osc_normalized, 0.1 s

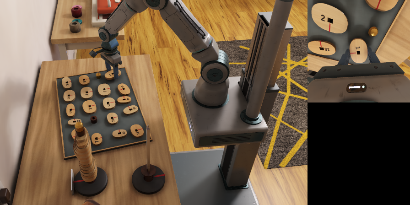R 491 -230 33, 0 1 -100, 54 -84 -1, 53. Base. Camera 438 1070 1014, -9 -73 -67, -99 11 1

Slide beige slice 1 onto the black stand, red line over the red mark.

[-0.017, 0.079, 0.156, 0.000, -0.001, 0.044, 0.11, 0.000, 0.000, 0.000]
